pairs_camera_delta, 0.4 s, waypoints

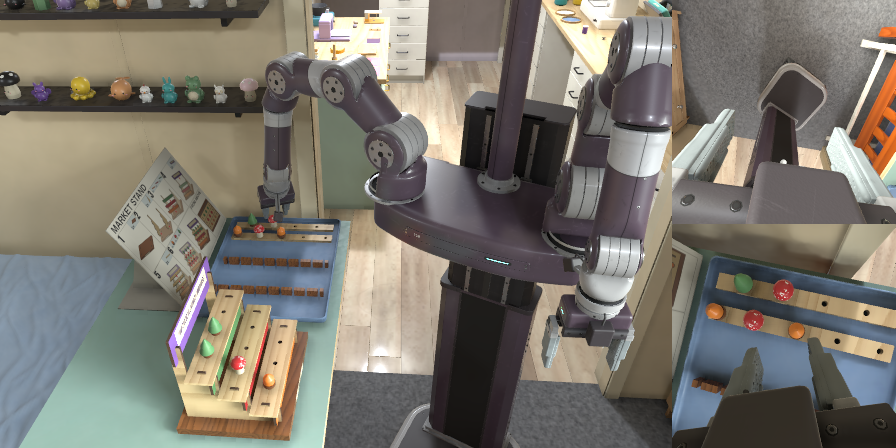R -176 -37 1636, -12 45 88, 95 -20 23, 47. L 403 222 934, 4 81 59, -100 -2 9, 94. Base. Camera 1054, -4 -81 -59

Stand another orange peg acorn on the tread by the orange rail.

R: position x=+8 y=+18 z=+54 rotation rx=+0.4 ry=+4.6 rz=+3.2 | L: position x=+0 y=+0 z=+0 rotation rx=+0.0 ry=+0.0 rz=-0.1 | base forward=+0 left=+0 turn_left=+0.0
